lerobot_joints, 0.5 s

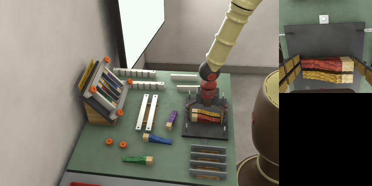R joints -15 7 39 113 1 20 -76, 422 108 19, 0 0 -100, 100 1 0, 132. Torso joints 186. Base. Camera 451 1081 1022, 20 -73 -65, -98 -19 -8
{"j1.pos": -15.2, "j2.pos": 7.5, "j3.pos": 39.4, "j4.pos": 112.9, "j5.pos": 0.5, "j6.pos": 20.1, "j7.pos": -75.7, "grip.pos": 100, "t1.pos": 186.1, "forward.pos": 0.0, "left.pos": 0.0, "turn_left.pos": 0.0}

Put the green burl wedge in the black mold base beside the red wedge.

{"j1.pos": -16.4, "j2.pos": 5.7, "j3.pos": 36.3, "j4.pos": 112.1, "j5.pos": 0.4, "j6.pos": 25.7, "j7.pos": -74.3, "grip.pos": 100, "t1.pos": 186.1, "forward.pos": 0.0, "left.pos": 0.0, "turn_left.pos": 0.0}
